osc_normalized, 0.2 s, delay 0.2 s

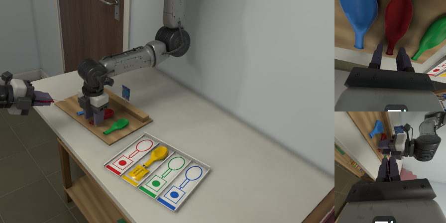R 33 -227 927, 9 94 -34, 3 34 94, 6. L 81 -88 834, 0 0 -100, 97 25 0, 36. Base. Camera 861 -503 1470, -59 58 -56, 64 76 11

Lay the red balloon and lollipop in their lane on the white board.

[0.000, 0.000, 0.000, 0.000, 0.000, 0.000, 1.00, -0.004, 0.003, -0.007, 0.000, 0.000, 0.000, 1.00, 0.000, 0.000, 0.000]
